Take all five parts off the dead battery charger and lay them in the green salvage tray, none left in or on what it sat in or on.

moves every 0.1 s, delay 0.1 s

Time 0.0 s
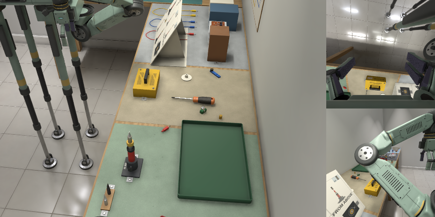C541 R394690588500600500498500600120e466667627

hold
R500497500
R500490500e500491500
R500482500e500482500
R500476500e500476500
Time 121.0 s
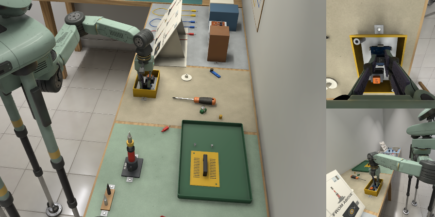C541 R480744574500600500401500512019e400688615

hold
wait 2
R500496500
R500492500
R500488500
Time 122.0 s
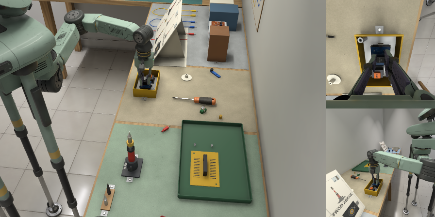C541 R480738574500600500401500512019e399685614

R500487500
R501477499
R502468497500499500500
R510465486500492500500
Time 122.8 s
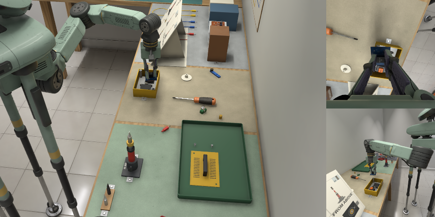C541 R491720558499600500402499481019e416671605

R538500446500467499500
R538500446500466499500e550497465
R538500447500468499500e548504464
R539501446500468499500e546502458
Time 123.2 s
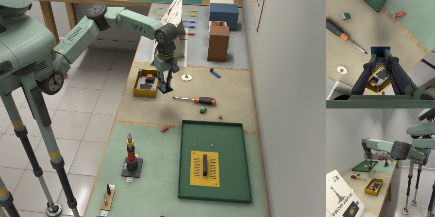C541 R508719536499600500421499438019e437668590

R539502446500468499500
R538504447500468499500
R537508448500467499500
R535515451500469499500
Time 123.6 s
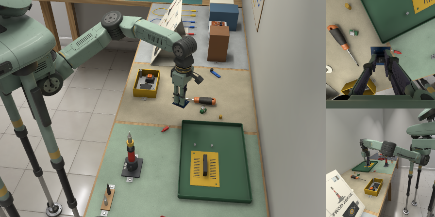C541 R524721513499600500459499409019e455668569

R530522458500473499500
R522526469500479499500
R516529480500485499500
R509531490500492499500
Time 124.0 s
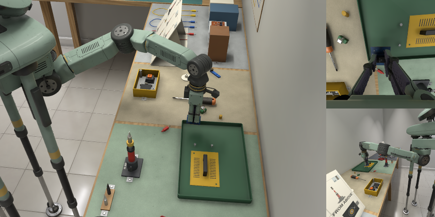C541 R534731499499600500489500401019e463673554

R504531495
R502529499
R500525500
R499519501
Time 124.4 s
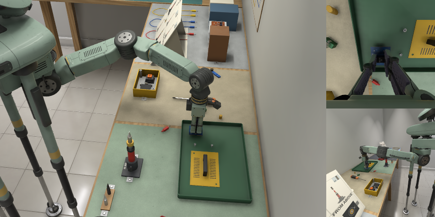C541 R535743498499600500491500400019e465679554

R500512500
hold
R500502500
hold
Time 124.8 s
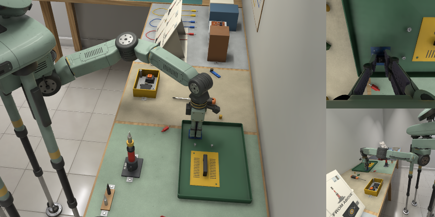C541 R535746498500600500491500400019e465680554

hold
R500500500500500500529
hold
hold
hold
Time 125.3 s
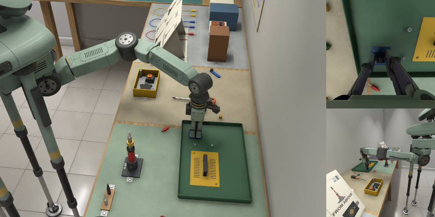C541 R535746498500600500491500400034e465681554

hold
hold
hold
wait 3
R500485500
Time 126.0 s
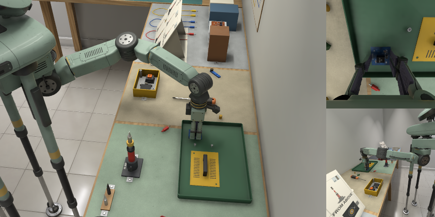C541 R535746498500600500491500400048e465680554

R499469502500501500500
R496457509500504500500
R491455519500509500500
R483458534500517500500
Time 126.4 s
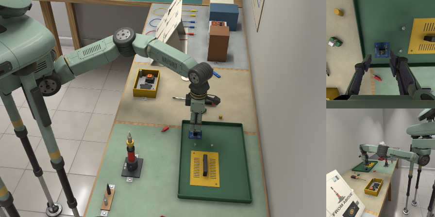C541 R534730502500600500485500401048e462673557

R476468546500524500500
R471479555500528500500
R469487559500529501500
R469495560500529501500
